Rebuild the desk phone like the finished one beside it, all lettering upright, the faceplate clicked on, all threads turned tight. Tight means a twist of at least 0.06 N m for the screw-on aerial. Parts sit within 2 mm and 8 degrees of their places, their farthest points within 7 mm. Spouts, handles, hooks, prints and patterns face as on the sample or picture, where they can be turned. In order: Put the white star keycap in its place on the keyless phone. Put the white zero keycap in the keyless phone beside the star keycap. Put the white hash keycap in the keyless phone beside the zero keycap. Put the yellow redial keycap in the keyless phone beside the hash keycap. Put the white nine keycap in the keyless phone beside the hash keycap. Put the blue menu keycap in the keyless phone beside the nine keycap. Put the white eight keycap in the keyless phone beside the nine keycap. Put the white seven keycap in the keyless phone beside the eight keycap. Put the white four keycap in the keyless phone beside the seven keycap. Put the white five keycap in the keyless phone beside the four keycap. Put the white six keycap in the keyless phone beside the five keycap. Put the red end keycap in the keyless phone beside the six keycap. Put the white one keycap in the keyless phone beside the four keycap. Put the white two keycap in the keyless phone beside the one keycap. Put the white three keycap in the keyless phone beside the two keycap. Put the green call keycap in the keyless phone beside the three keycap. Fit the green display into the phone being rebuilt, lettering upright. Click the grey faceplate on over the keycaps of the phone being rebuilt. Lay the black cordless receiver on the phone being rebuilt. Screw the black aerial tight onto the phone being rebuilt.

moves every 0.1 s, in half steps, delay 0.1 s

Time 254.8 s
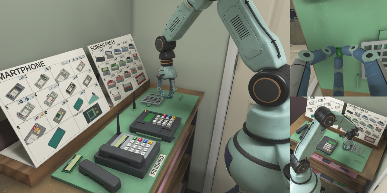C524 R530607497512598486449518584014t500485647i513508647m487507647e562486456

R454506396486492495500
R457508403486492495500
R470518434491496496500
R486528471494498498500
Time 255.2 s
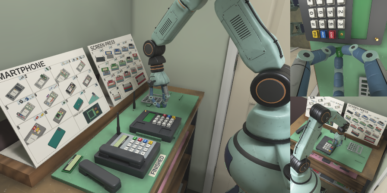C524 R520607474517596478445528579014t500485647i513507647m487507647e556486449

R496520492
R500506500
hold
hold
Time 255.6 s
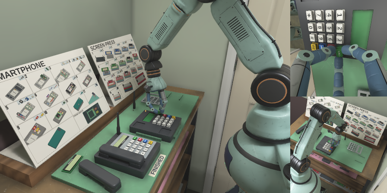C524 R519611470518595476445530578014t500485647i513507647m487507647e553488449

R500502500503520495500
R503504499506536492500
R504506498503526495500
R501508498501508498500
